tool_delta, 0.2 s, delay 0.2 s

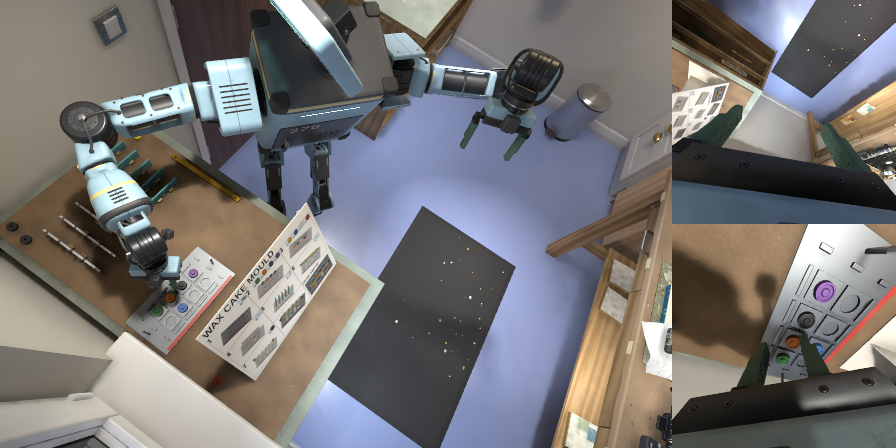R -298 1053 245, -3 98 -19, 100 4 4, 42. L 515 695 544, -6 94 -33, 98 0 -20, 110. Base. Camera 1974, 16 90 40, 98 -18 0

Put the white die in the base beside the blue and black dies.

R578436488505511483500 L500500500 B500500500
